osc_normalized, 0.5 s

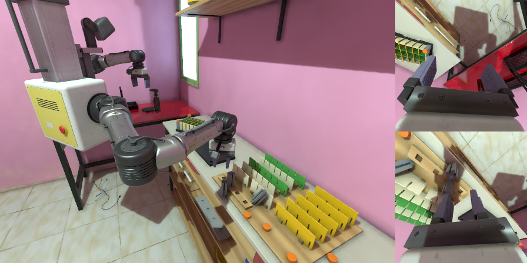R 144 -668 138, 0 1 -100, -31 95 1, 37. L 448 12 337, 0 0 -100, 0 100 0, 94. Base. Camera -442 -883 557, 80 44 -41, 48 -88 -1

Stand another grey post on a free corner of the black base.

[-0.117, -0.125, -0.213, -0.013, -0.004, 0.084, 0.20, 0.000, 0.000, 0.000, 0.000, 0.000, 0.000, -1.00, 0.000, 0.000, 0.000]
